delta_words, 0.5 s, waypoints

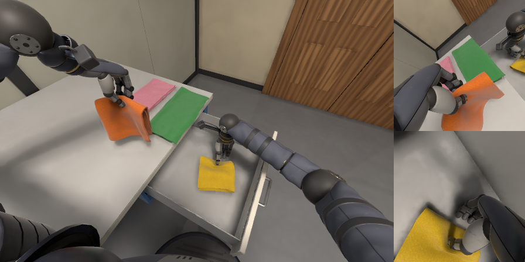R 96 631 368, -12 84 -52, 19 53 82, 45, tips 15 17 124, 21 75 125, 4 79 124, -13 77 122, -28 79 109. L -205 284 345, -2 100 -5, -47 -5 -88, 4, tips 18 -41 123, 22 -61 126, 4 -60 126, -13 -53 122, -28 -53 109. Base. Head 12 50. Camera 1279, 0 76 64, 100 0 0

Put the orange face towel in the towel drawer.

R left 1 down 5 near 6 tipaway 9 tipright 2 open 20t500494500i500512500m500517502r500506500l501505500 L away 1 close 4t501473487i498520492m501511495r500501500l500500500 B500500500
